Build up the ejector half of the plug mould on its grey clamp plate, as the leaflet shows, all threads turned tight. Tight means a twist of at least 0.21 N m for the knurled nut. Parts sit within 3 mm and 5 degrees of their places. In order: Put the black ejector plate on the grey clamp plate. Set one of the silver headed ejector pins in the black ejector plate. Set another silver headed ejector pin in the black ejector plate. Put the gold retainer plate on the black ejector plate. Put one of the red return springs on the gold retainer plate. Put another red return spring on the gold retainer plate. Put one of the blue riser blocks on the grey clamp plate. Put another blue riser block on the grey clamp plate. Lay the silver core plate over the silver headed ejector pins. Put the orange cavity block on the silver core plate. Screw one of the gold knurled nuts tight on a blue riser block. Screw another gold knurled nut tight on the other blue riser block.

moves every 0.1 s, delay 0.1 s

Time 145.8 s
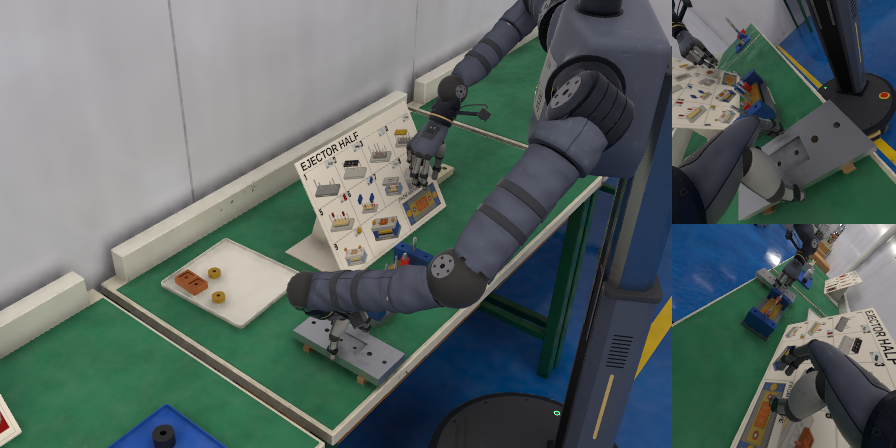C535 R558744652500600499437499423039t515520624i524574626m506574625r490540566l478539560e626654712 L508771537500600501438501422084t515501624i524403625m507402625r491460558l479460553e549688485

L500467504500491500500
L503460506500485500500i498522501r499499499l500499499
L506462509501482500500e509486474
L506467512501482500500e509488478
L508474514500482500500t503458496r500498499e509491483
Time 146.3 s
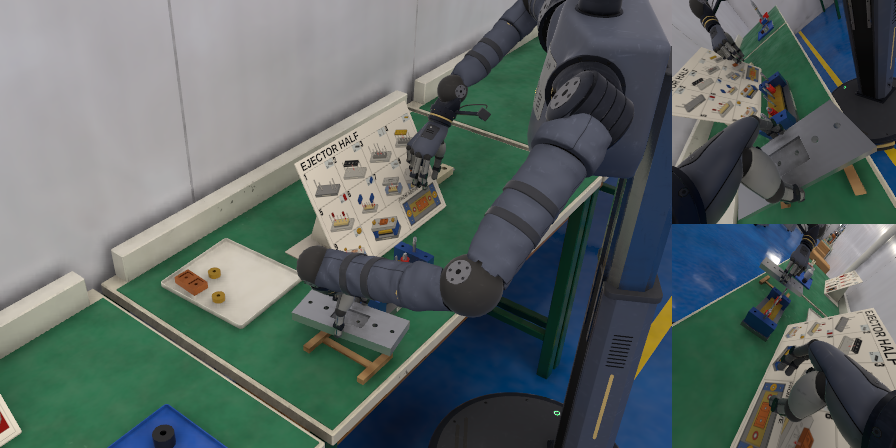C535 R558744652500600499437499423039t515520624i524574626m506574625r490540566l478539560e626654712 L509755540500600501457501410084t515501624i524403625m507402625r490459557l478458551e553683474

L509478517500481500500e509493486
L510482518501481500500e508495489
L510484519501481500500e507497491
L511487520501481500500e506499494
L511489521501482500500e505501497
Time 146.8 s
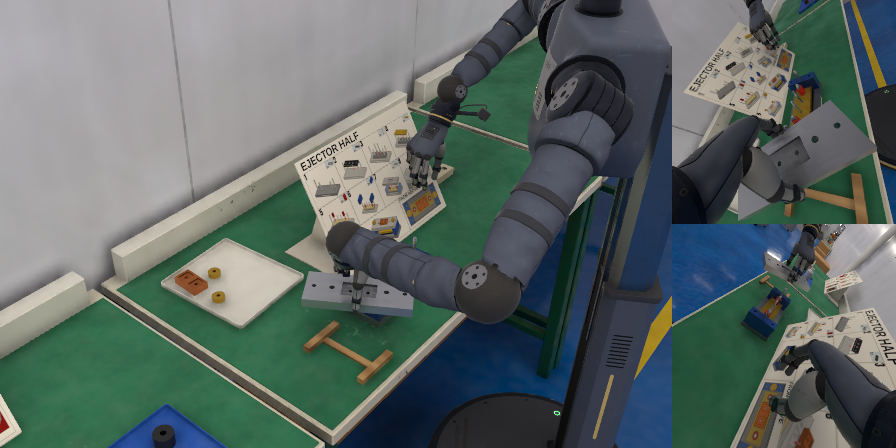C535 R558744652500600499437499423039t515520624i524574626m506574625r490540566l478539560e626654712 L514746550499600501491501400084t515501625i524403625m507402625r490457556l478458551e557680467

L511491521500482500500
L511492521500481500500
L511493521500481500500
L512494521501482500500
L512494521501482500500
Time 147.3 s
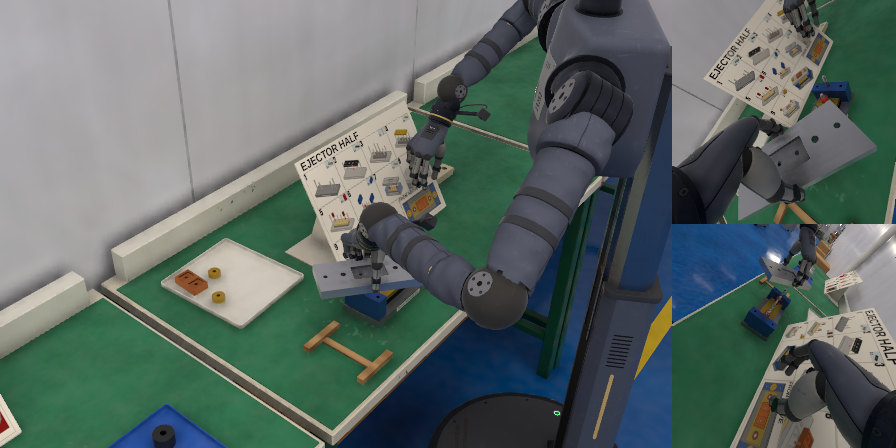C535 R558744652500600499437499423039t515520624i524574626m506574625r490540566l478539560e626654712 L519743561499600500526501403084t515501625i524403625m507402625r490457556l478458551e561683467

L512493522500481500500
L511493523500481500500
L512494524500481500500
L513493525500481501500
L514493527500482501500
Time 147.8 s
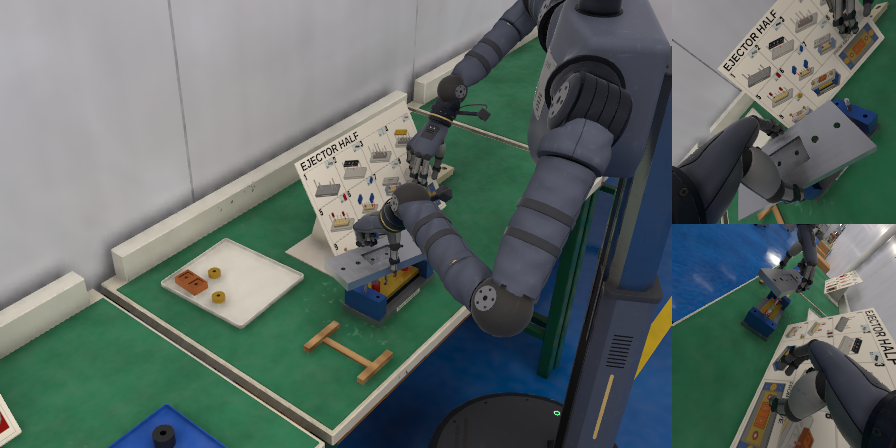C535 R558744652500600499437499423039t515520624i524574626m506574625r490540566l478539560e626654712 L526742574499600501558501419084t515501625i524403625m507402625r490457556l478458551e566695476

L515494528500482500500
L514497527500484500500
L510505518500489500500
L505511508500495500500
L502508501
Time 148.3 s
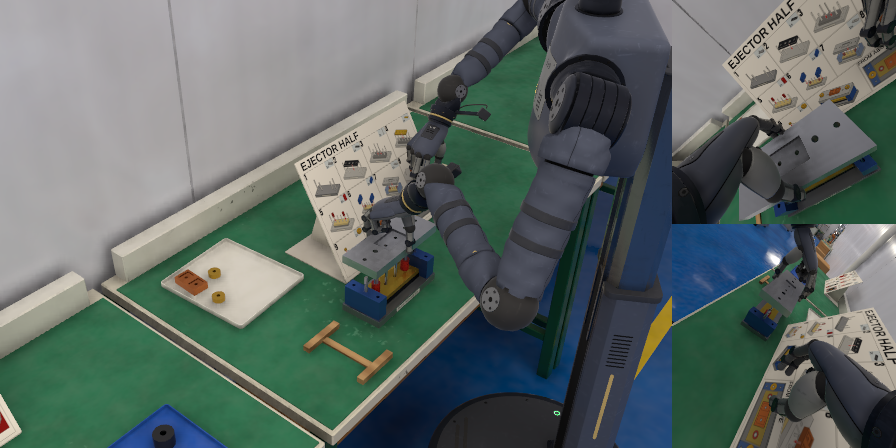C535 R558744652500600499437499423039t515520624i524574626m506574625r490540566l478539560e626654712 L532743586499600500578501437084t515501625i524403625m507402625r490457556l478458551e574708493

L500500499500500501500
hold
hold
hold
hold
